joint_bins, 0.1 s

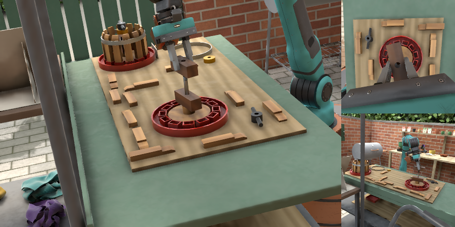R joints -50 15 76 19 82 107, 511 637 184, -17 29 -94, 86 51 1, 34. Base. Camera 388 2087 711, 11 -90 -42, -99 -6 -12

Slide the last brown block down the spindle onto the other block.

128 128 130 128 126 127 0 128 128 128
